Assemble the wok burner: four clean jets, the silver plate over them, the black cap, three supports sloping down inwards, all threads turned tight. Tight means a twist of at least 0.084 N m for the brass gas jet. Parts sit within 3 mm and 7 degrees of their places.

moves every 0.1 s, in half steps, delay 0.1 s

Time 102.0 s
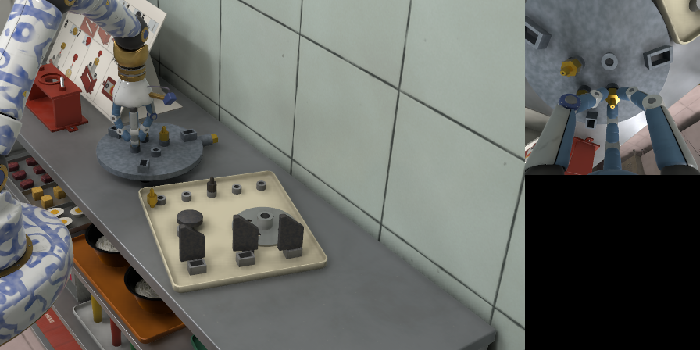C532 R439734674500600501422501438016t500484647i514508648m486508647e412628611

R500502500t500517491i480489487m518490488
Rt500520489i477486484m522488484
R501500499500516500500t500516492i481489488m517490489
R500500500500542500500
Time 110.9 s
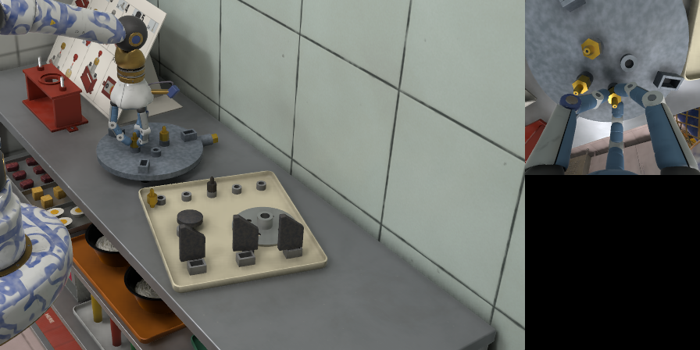C532 R438735674500600501452501412013t500487646i514500645m493514645e374649630

Ri476491484m521480482
Ri478490485m523482482
hold
R500498500500500500500m523480481 B500500500
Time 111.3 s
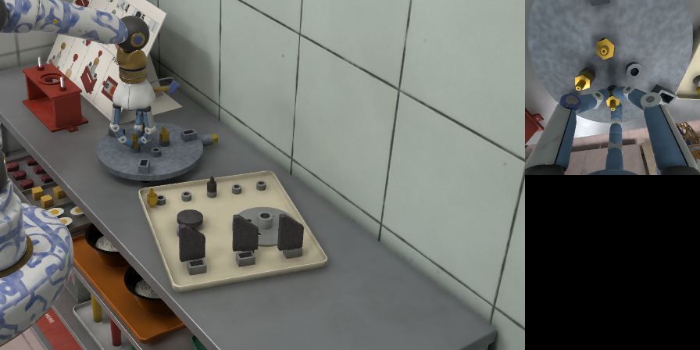C532 R439735674500600501486501401013t500487646i513501645m491513645e375648629

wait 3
Rt499513493i485494491m516487489
Rt500503498i496498498m504496498
Rt500499500i501500500m499500500
Rt500499500i501501500m499500500
Rt500499500i501501500m499500500
Rt500498500i501501500m498501500
Rt500495500i504505500m495500500
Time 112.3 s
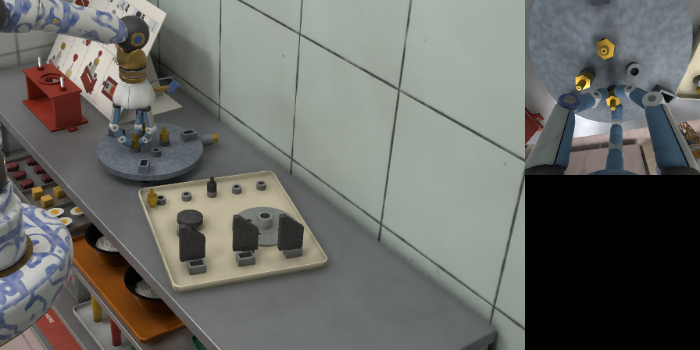C532 R439735674500600501486501401019t500484646i516502646m489515646e375648629

Rt500495500i503506500m493499500
Ri502506501m493497501
Ri501504501m497496501
R499500499500498500500
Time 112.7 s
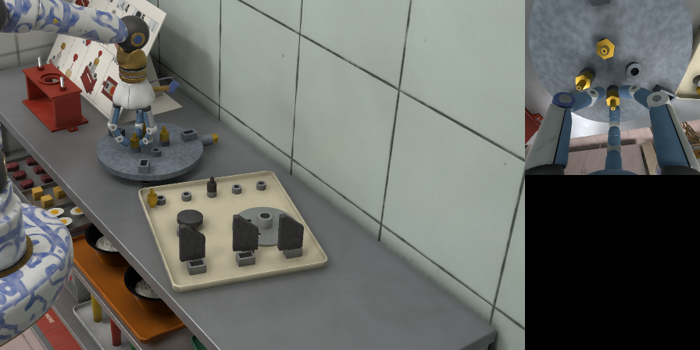C532 R439735674500600501486501401027t500479646i519509646m481513646e375648629

R496500499500494500500i500502500m500498500
R494498500500488500500
R497494500500476500500
R499490499500460500500
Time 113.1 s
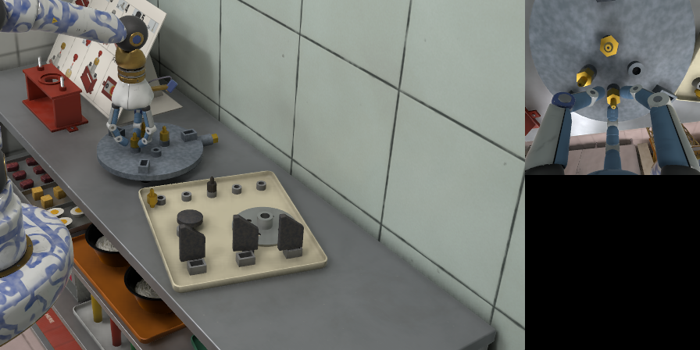C532 R438735674500600501496501400027t500479646i518510646m482511646e375647629

R500490500500434500500
R500494500500412500500
R500498500500404500500e514482491
R500498500500404500500
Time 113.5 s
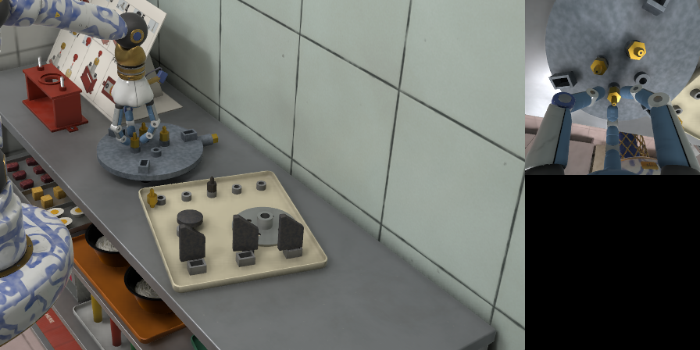C532 R438733674500600500551500414027t500479646i518511646m482511646e378643627

R500498500500406500500
R500500500500406500500
R500500500501406501500
R499500499501404501500e518484490
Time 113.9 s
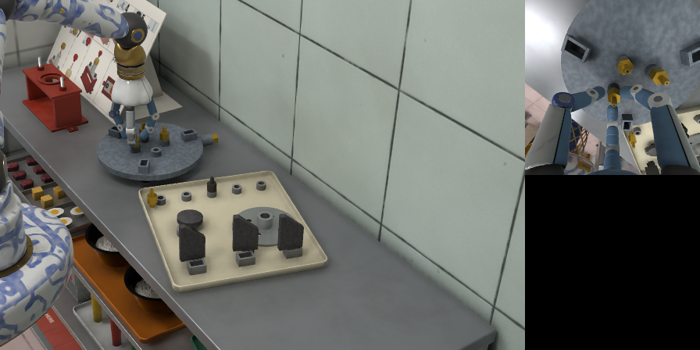C532 R438733674500600500594500466027t500479646i518511646m482511646e382638624

R499500499500402500500
R497504500500410500500t500503500i497498500m503498500
R500506500501432501500t500505500i496498500m504498500
R501508499501454501500i496498500m504498500
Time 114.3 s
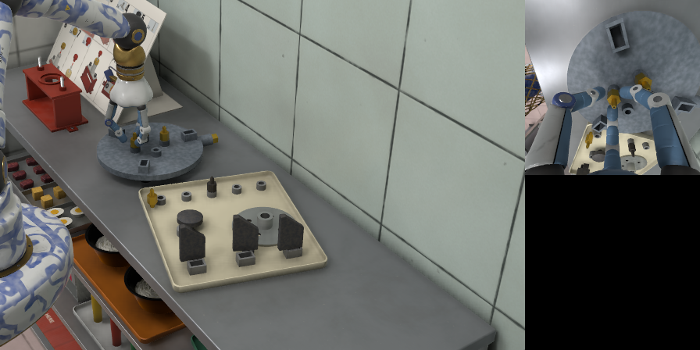C532 R438734674500600500597500524024t500480646i517510647m483510647e385636623

R500506500500472500500t500505500i496498500m499500500
R499504501500486500500t500505500i499500500m499501500
Rt500505500
Rt500503500i501500500
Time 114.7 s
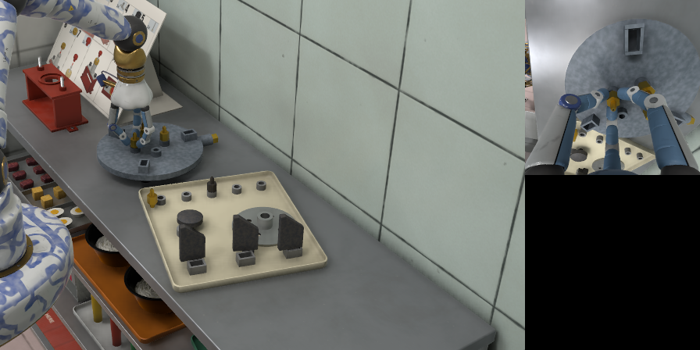C532 R438735674500600501591500541018t500487647i515509647m482510647e387635622

Rt500505497i491495496m510495496
Rt500511493i482490490m519490490
R501500499500508500500i484491491
R501500499500532500500t500512493i483491490m519490489
R501500499500562500500t500513493i482492490m519490489
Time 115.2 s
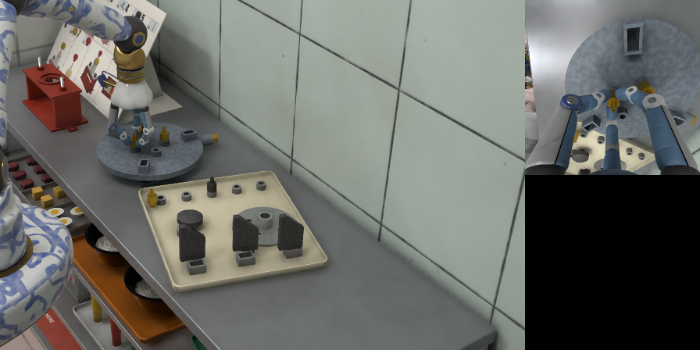C532 R438735674500600501593500536014t500488645i513506646m484509646e387635622

R500498500499588499500i481493489m519489489e473518513
R500498500499604499500i480495490m516488490
R500498500500610500500i478497489m515486490
R501498499500614500500t500512494i478498489m514484490e475524515
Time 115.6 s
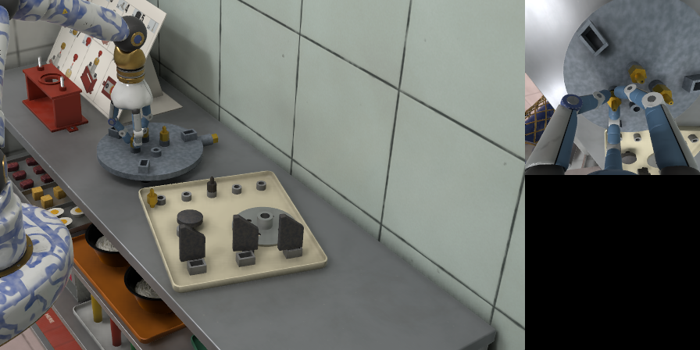C532 R438735674500600501593500462013t500489645i515502646m488512645e382639625

R501498499500612500500t500512493i476500488m512481489
R503498500499612499500t500515491i472501486m511478488
R501500499500496500500t501516491i469503485m510474487
Rt501517490i470507486m507470487
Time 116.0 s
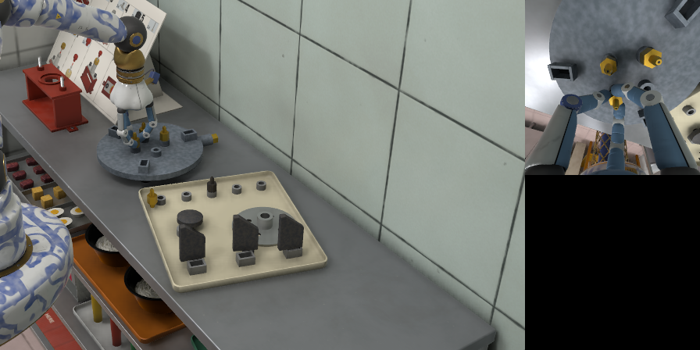C532 R438735675500600500553500415013t500489645i514497644m494516644e378643627

Rt501517490i473508488m509469486
Rt501517490i473507487
hold
Rt501519489i471507486m512468484
R497498494500510500500t501520488i470508485m513468483
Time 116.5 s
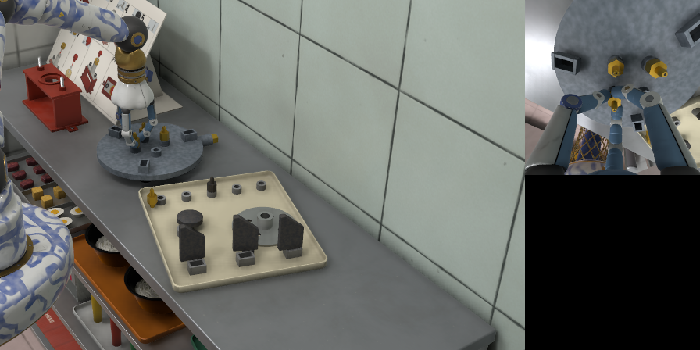C532 R438735675500600501571501430013t500488646i513499645m490514645e380641626

R497498494500522500500t502519488e490508504
R497500494499522501500t502519488
Rt502519488
Rt502519488
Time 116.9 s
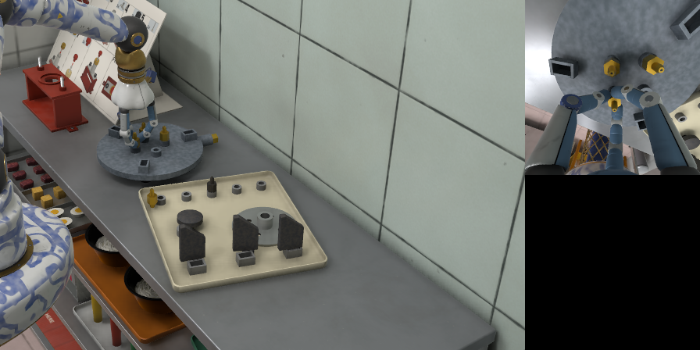C532 R438735675500600501563501422012t500489645i513499644m490515645e379643627

Rt502519488
R494498494500500500500t502517490i473505487m514471484
Rt501508496i487503495m506485495
Rt500499500i500501500m500499500
R497496494t500499500i501501500m499500500
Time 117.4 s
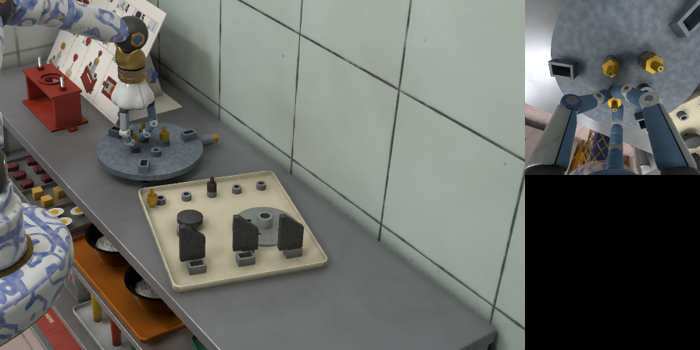C532 R438735675500600501562501421014t500487646i514498645m491516645e378643627

Rt500499500i500502500m497500500
Rt500499499i500503499m497500500
Rt500497499i501503499m495501500
Rt500494500i503507500m493499501
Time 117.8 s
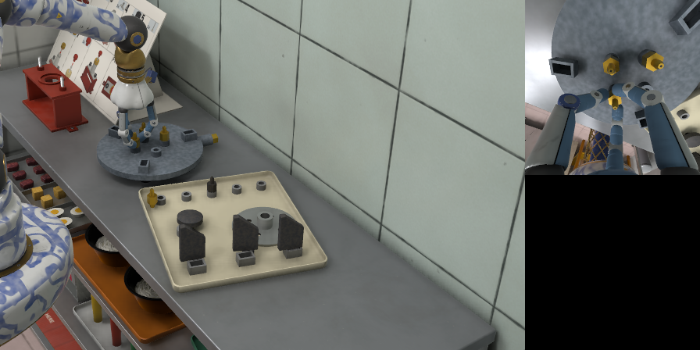C532 R438735674500600501562501421020t500485645i518499645m488516645e378643627

R499500499t500494501i504508501m494497501
R499490499i504509502m497495501
R500472500i500510502m499496501
R500460497500494500500t500498501i499506501m498498501
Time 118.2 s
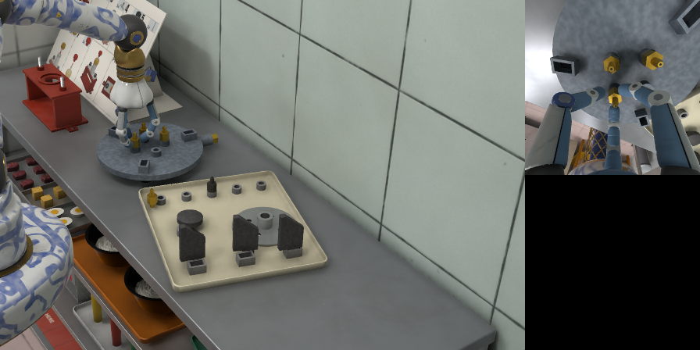C532 R437732674500600501562501422028t500479646i521509646m482512646e378641626

R503460491500482500500i499502500
R508468477500458500500
R514480460500428500500t500499500m499500500
R518490445500408500500
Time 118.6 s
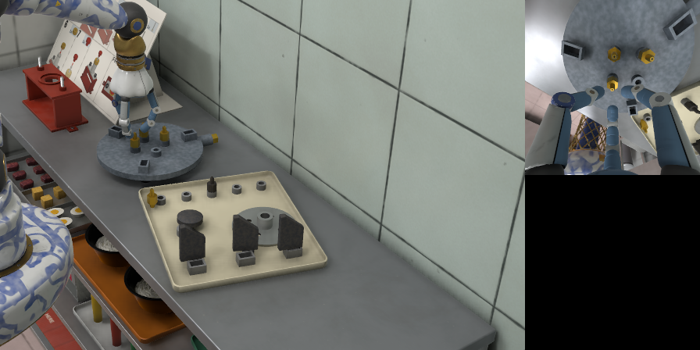C532 R439726671500600501578501437029t500478647i520511646m481511647e379637623

R522498432500396500500e526452461
R526504425500390500500e532454458
R526510422500386500500e538456456
R526514422500388500500e542460454
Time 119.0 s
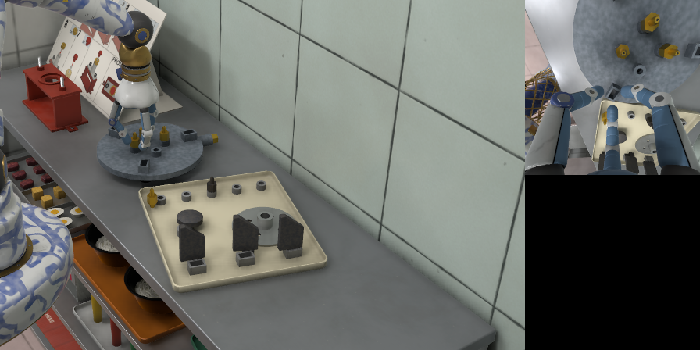C532 R444727654500600501598500519030t500477647i520511646m480511647e387624612

R526516422500388500500e543464455
R523516425500388500500
R523516430500388500500
R520516439499390499500
